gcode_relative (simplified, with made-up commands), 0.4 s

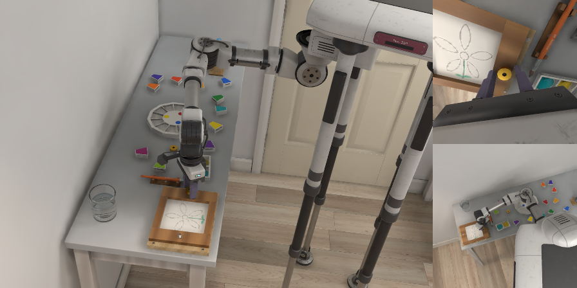R 429 485 47, 0 -1 -100, 78 -63 0, 41. Base. Camera -74 1442 1099, 32 -71 -63, -89 -44 5

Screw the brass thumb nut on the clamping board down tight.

G91 G1 X0.0 Y-0.1 Z0.0 A0.3 B0.0 C45.9 S40.7
